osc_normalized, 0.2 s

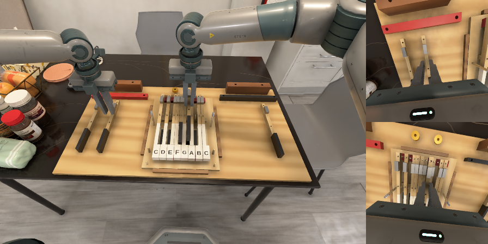R 601 -2 98, -1 0 -100, 1 -100 0, 11. L 578 306 64, 1 0 -100, 1 -100 0, 16. Base. Head 2 51. Camera 132 4 564, 62 2 -78, 4 -100 0

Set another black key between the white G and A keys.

[-0.001, 0.004, -0.016, -0.016, -0.012, -0.014, 0.99, 0.000, -0.001, -0.037, -0.001, 0.008, 0.000, 0.65, 0.000, 0.000, 0.000, 0.000, 0.000]
